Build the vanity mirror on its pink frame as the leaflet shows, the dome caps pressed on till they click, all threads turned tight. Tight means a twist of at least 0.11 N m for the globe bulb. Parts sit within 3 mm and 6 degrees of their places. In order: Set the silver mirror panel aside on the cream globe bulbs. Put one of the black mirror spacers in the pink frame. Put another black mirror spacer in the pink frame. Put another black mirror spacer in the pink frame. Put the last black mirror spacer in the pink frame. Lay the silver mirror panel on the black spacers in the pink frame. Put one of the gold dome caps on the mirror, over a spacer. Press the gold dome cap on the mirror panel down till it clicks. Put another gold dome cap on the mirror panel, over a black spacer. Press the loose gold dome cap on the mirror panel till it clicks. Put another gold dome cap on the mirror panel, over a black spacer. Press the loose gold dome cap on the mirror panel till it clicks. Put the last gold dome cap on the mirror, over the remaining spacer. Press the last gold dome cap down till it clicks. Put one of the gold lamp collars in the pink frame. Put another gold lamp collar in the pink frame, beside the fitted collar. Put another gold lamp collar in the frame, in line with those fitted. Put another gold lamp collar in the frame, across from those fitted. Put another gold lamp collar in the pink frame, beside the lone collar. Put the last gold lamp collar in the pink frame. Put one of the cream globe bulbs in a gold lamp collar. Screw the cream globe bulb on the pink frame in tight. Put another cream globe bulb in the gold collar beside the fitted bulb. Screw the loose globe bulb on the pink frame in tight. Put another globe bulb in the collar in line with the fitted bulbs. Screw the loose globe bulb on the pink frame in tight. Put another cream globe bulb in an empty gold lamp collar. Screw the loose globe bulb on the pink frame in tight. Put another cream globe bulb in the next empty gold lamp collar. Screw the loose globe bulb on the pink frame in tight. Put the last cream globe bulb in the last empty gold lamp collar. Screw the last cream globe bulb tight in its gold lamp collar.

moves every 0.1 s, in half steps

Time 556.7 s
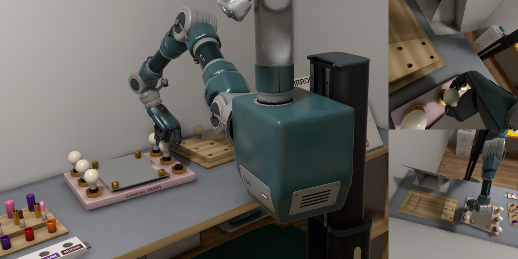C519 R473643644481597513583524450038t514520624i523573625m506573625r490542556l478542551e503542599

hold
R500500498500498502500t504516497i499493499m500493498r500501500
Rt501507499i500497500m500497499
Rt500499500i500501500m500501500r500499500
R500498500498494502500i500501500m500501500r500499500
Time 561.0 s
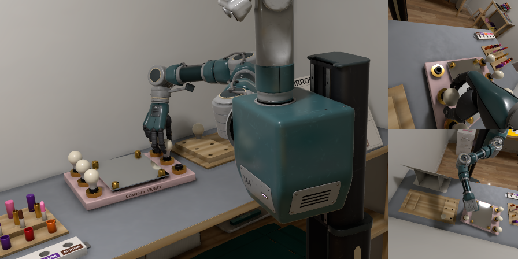C519 R472643644510597524466526409047t515516624i524577625m506578625r490540566l478539559e538578611

Ri500495500m500495500
Rt500503500i500495500m500495500
Rt500504500i500501500m500495500
Rt500499500i500499500m501500500
Rt500507499i499496499m500497499r500500499
Rt501514498i499492499m500494498r500500497l501500497
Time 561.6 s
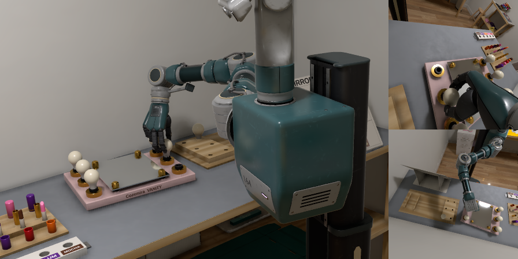C519 R471643644510597524466526409039t515520624i524574625m506573625r490540566l478539559e538578611

hold
R500498498500506500500m500493498r500500497
R498500498500526500500t501513498i499492499m500492498r500500497l501500498
R498500498500554500500l501500498
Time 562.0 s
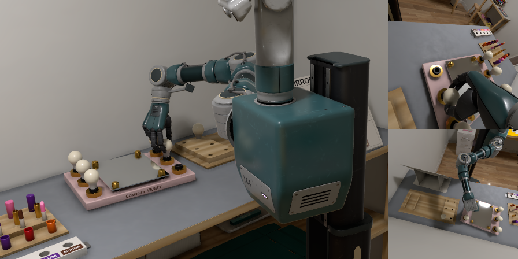C519 R471643644513597523456526414037t515521624i524573626m506572625r490540562l479540556e539578611

R496500500500586500500r500500497l500500498e529484493
R496500502500610502500
R498500502500622502500t501514497r500501497l500500498
R498500502500622502500t501517496i499491498m500492498l500501498
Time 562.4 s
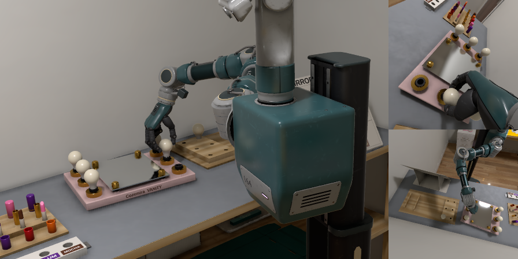C519 R471643644524597508409525468037t516521624i524573626m506572625r490540559l479540553e547573609

R500500504500618500500t501519495i499490498m500491497r500501498
R500500502500614500500t501520495m499490497r500501498l500501498
R500500502502610500500
R500500502502606500500r500501499l500501499
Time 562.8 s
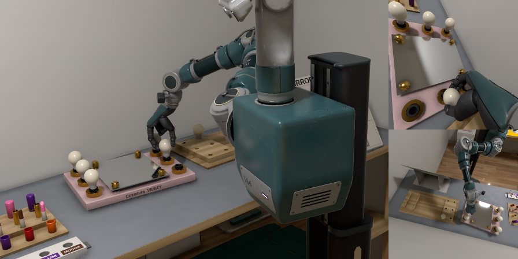C519 R472643644523597489413526542036t516521624i524572626m506572625r490541556l478541551e549559605

R500500502500602502500m500490497r499502499
R502500502500600502500t500516496i499491498m500492497e424414477
R502500500500602500500t500513497i499493498m500493498
R502500500500606500500
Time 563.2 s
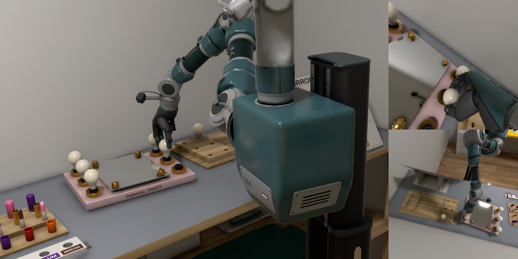C519 R472644644511597477461526588037t515520624i524572625m506572625r490543556l478542551e535541599

R504498498500610500500t501515497i499493499
R506498499502616500500t502518496m500493498
R506498499502622500500t502520496i499492499m500491498
R504500496500624500500t502521495i499491498m500491497
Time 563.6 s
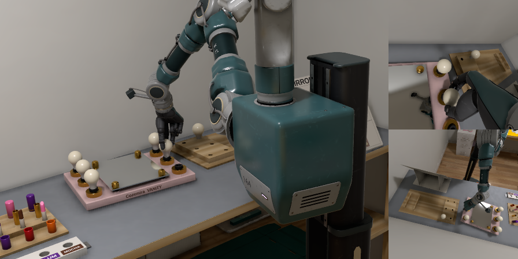C519 R472644644491597477538525589036t515520624i524572626m506572625r490543556l478542551e518533595

R504500496500624500500
R505500494500624500500
R505500494500624500500
R503500494500624502500
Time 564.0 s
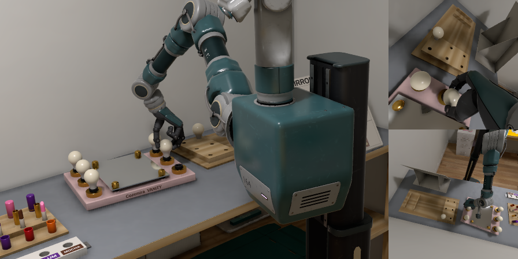C519 R472644644478597490589524540036t514520624i524572625m506572625r490543556l478542551e508536596

R501498492500622502500
R501498494500610500500
R499500494498590500500
R500498496498556502500
